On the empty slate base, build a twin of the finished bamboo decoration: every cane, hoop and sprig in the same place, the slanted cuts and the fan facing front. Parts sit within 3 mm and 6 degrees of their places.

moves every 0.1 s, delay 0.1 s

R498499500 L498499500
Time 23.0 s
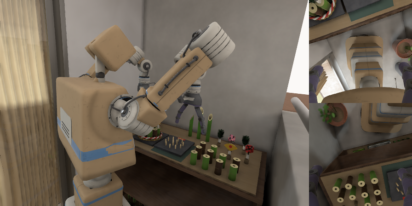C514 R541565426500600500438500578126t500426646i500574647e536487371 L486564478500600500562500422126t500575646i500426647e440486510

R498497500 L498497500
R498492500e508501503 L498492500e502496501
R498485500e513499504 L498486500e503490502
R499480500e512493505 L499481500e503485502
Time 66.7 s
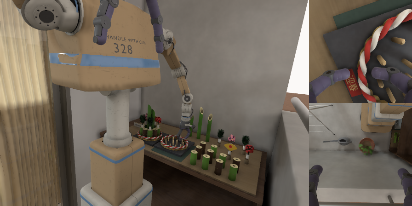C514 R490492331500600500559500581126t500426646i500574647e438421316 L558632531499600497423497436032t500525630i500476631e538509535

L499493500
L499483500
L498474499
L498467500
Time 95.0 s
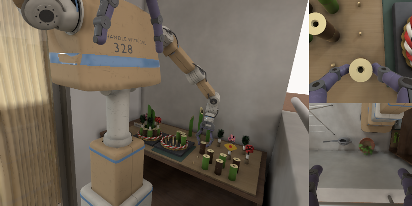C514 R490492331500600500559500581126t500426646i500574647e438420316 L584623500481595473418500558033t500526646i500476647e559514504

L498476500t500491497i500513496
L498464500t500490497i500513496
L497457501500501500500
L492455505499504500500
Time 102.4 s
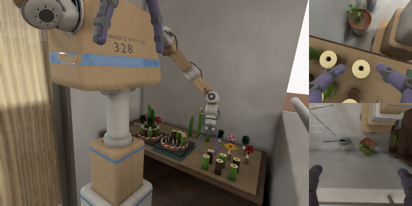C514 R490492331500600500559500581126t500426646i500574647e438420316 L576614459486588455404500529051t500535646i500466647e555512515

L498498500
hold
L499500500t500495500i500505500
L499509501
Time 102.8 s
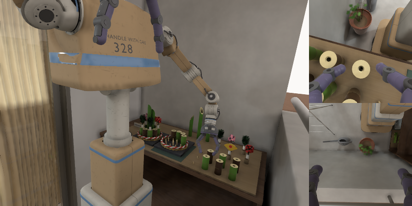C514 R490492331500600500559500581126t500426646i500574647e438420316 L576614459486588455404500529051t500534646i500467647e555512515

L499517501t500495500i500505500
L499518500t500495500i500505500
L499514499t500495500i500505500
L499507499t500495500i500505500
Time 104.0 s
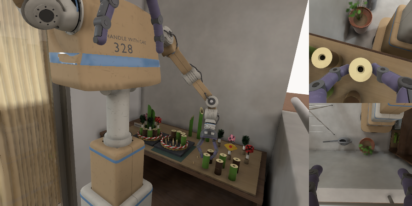C514 R491492330500600500559500581126t500426646i500574647e438420316 L577619459487589455404500529029t500524646i500478646e555516510

L495456503e503473528
L487460512e498472530
L477467522e493469534
L467480530e489470532
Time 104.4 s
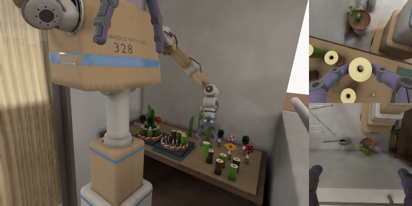C514 R491492331500600500559500581126t500426646i500574647e438420316 L573603463487589456404501529029t500523646i500477646e555505523

L461491536e488471528
L459495539
L459496540
L460496539
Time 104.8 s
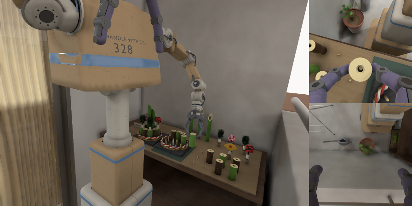C514 R490492331500600500559500581126t500426646i500574647e438421316 L558599479487589456404500529029t500523646i500477646e551491536

L458496540
L459495538499500500500
L460496538
L461496538
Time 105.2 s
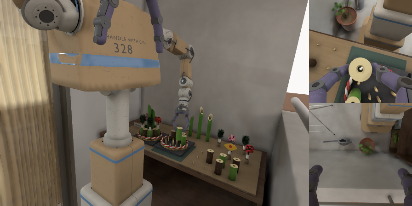C514 R490492331500600500559500581126t500426646i500574647e438421316 L541597496486588455404500529029t500523646i500477646e549481541

L463496537
L470497529
L478498520
L488498510
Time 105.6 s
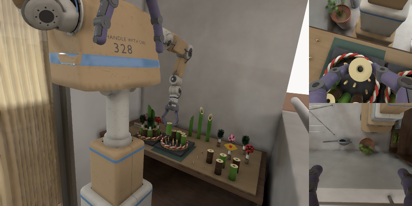C514 R490492331500600500559500581126t500426646i500574647e439421316 L527596511486588455404500529029t500523646i500477646e547478542

hold
hold
L499499499
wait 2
L499499500
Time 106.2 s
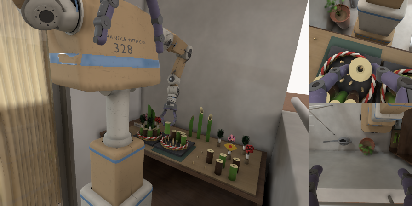C514 R490492331500600500559500581126t500426646i500574647e439421316 L526596513486588455404500529029t500523646i500477646e546479543

hold
hold
L499507499500500499500
L498515499501500497500
L498520499
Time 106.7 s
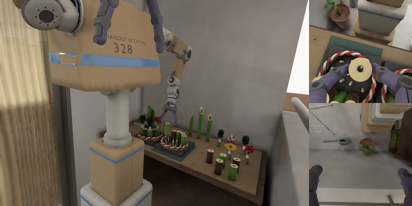C514 R491492331500600500559500581126t500426646i500574647e439421316 L526599512487588455404501529029t500523646i500477646e546480543

L499522499
L499520500
L499519500
L499518500
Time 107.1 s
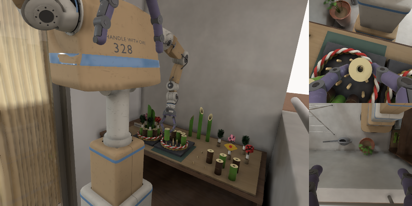C514 R490492331500600500559500581126t500426646i500574647e439421316 L526609512488589455404502529029t500523646i500477646e541489543

L499517500
L499516499
L499515499
L499509500
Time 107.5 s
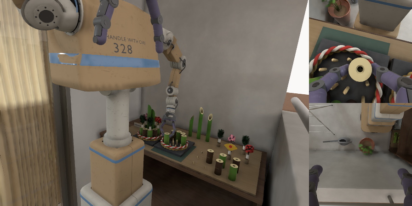C514 R490492331500600500559500581126t500426646i500574647e439421316 L526617512488589455404502529029t500523646i500477646e538496542

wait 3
Lt500495499i500506499
Lt500500499i500501500
Lt500502500i500498500
Lt500504500i500496500
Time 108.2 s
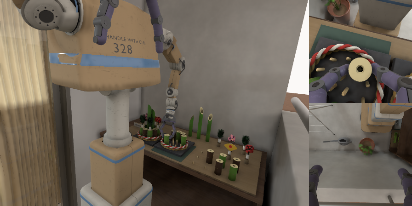C514 R490492331500600500559500581126t500426646i500574647e439421316 L526618512489589456404502529031t500525646i500476647e537499542

Lt500510500i500490500
Lt500510500
Lt500506500
hold
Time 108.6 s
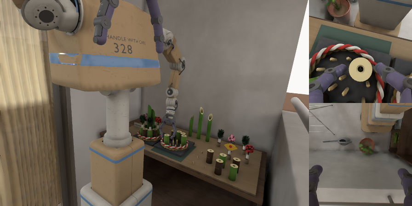C514 R490492331500600500559500581126t500426646i500574647e439421316 L526618512489589456404502529051t500535646i500467647e537499542

L498493500
L498483500
L502475498500499500500
L508472494500497500500
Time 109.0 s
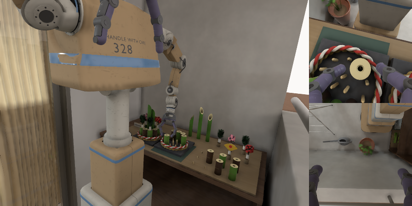C514 R490492331500600500559500581126t500426646i500574647e439421316 L526614512489589456404502529052t500535646i500466647e538496543

L518479488501494500500
L530492481502491500500
L539500476502488500500
L541503474502488500500
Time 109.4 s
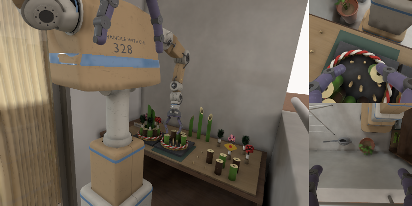C514 R490492331500600500559500581126t500426646i500574647e439421316 L536608506494590457402502519052t500535646i500466647e543488543

L541504475503488500500
L541504475503487500500
L542504474503487500500
L541504474503488501500
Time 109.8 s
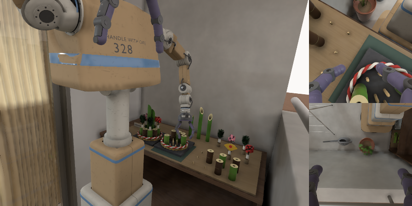C514 R490492331500600500559500581126t500426646i500574647e439421316 L557610493502592460400501497052t500535646i500466647e546493539

L541504475503488501500
L542504474503487501500e511519482
L540503475503488501500
L539503476503488500500
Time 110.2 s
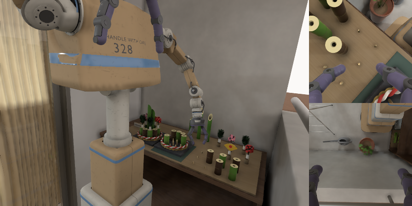C514 R491492331500600500559500581126t500426646i500574647e438421316 L573613483507593464402500481052t500535646i500466647e548499534

L533502479503490500500
L523501485502493501500
L515500491502495500500
hold
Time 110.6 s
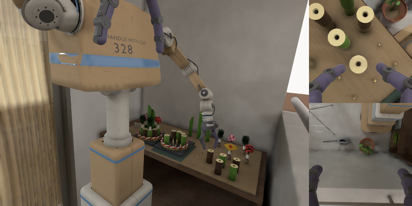C514 R491492330500600500559500581126t500426646i500574647e438421316 L587614475510594469405500468052t500535646i500466647e552507524

L500498499
hold
hold
L499509500t500495500i500505500
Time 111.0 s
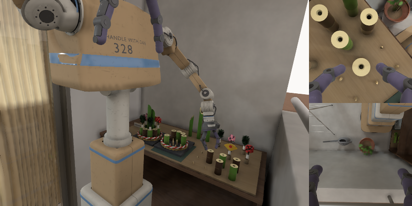C514 R490492331500600500559500581126t500426646i500574647e438421316 L587614474511595469406500467052t500535646i500466647e553507524

L498518500
L498518500t500495500i500505500
L498514500t500495500i500505500
L499508500t500495500i500505500
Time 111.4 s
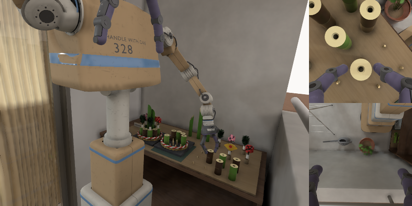C514 R491492331500600500559500581126t500426646i500574647e438421316 L587621474511595469405500467042t500530646i500471647e552512521

Lt500495500i500505500
Lt500495500i500505500
L498498501500500500500t500495500i500505500
Lt500498499i500503499
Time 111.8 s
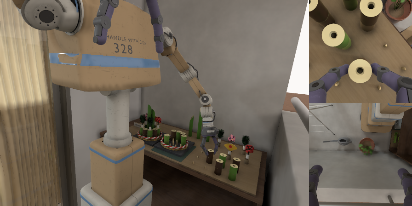C514 R490492331500600500559500581126t500426646i500574647e438421316 L587623474511595469405500467031t500524646i500476647e551513519

L499497500t500496498i500508497
L499488500t500492497i500513496
L499477500t500491497i500513496
L498467500
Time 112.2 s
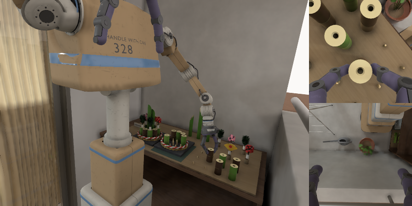C514 R491492331500600500559500581126t500426646i500574647e438421316 L587620475511595469405500467029t500524646i500477646e551512520

L497462500
L491460503
L481465508
L470475514
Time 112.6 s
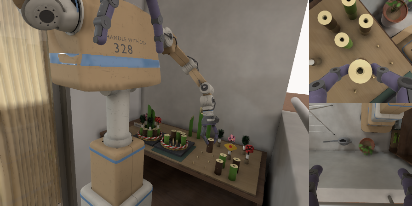C514 R491492331500600500559500581126t500426646i500574647e438421316 L583602477511595470406501467029t500523646i500477646e552497532

L460487519
L455493522
L455495522
L453495522
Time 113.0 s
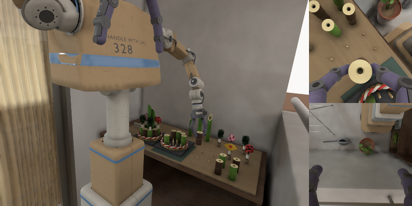C514 R490492331500600500559500581126t500426646i500574647e438421316 L566599486511595470405500467029t500523646i500477646e550486539

L453496522
L455496522
L455496522
L456496521
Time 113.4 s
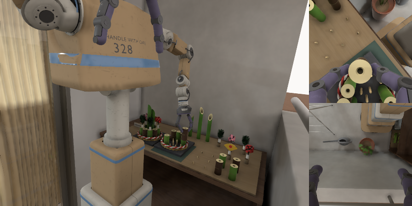C514 R490492331500600500559500581126t500426646i500574647e438421316 L546597496511595470405500467029t500523646i500477646e548480541

L459496519
L468497515
L477498511
L487498506
